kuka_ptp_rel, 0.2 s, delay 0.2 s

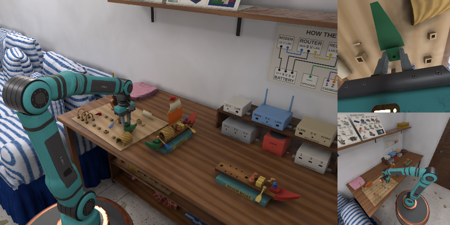R joints -17 -14 127 1 66 -74, 472 128 831, 0 2 -100, -100 0 0, 28. Base. Camera -299 -938 1609, 63 61 -48, 69 -73 -1

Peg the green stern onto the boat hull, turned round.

PTP_REL {A1 0.59, A2 -0.81, A3 -2.49, A4 0.01, A5 3.37, A6 0.94}
GRIP(0.0)
